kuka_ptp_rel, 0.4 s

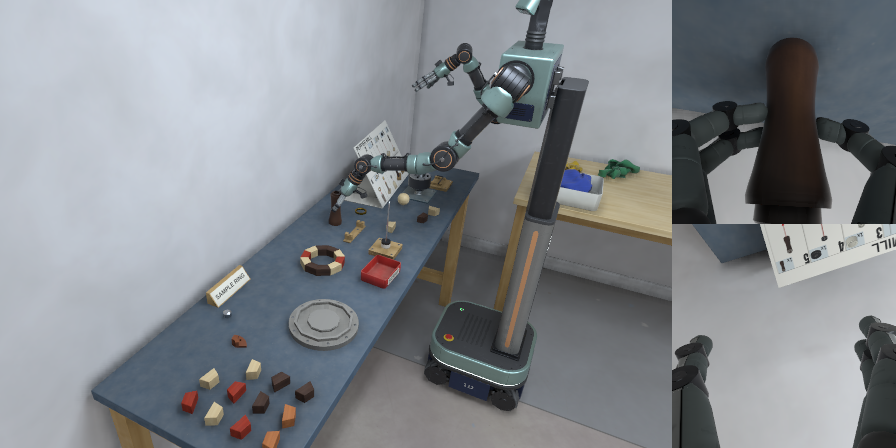R joints 18 25 136 26 -104 -59, 532 -277 455, 71 4 -70, 11 98 17, 126, tips 0 -75 146, 12 74 147, -12 74 147. L joints 27 8 53 0 -50 -76, 660 343 75, 48 13 -86, -27 96 0, 36, tips 0 32 130, 12 -21 131, -12 -21 131. Torso joints 945. Base. Camera -167 1926 1028, 40 -77 -50, -88 -47 2

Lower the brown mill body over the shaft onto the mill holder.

R: PTP_REL {A1 -0.04, A2 0.07, A3 0.11, A4 0.05, A5 -0.02, A6 0.09}
L: PTP_REL {A1 -2.02, A2 0.92, A3 9.02, A4 1.91, A5 -6.92, A6 -1.93}
L: GRIP(21.3)
